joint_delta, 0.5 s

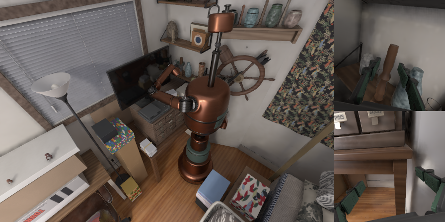R joints -15 2 65 33 104 -88 21, 162 -356 707, 98 14 -15, 17 -97 19, 138. L joints 78 22 -53 95 -145 35 43, 569 -305 1453, 50 -86 -10, -86 -50 0, 54. Torso joints 629. Camera -500 924 2256, 54 -47 -70, -70 -71 -6

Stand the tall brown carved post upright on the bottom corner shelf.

R503501507495494498499500 L462619541676535558525536
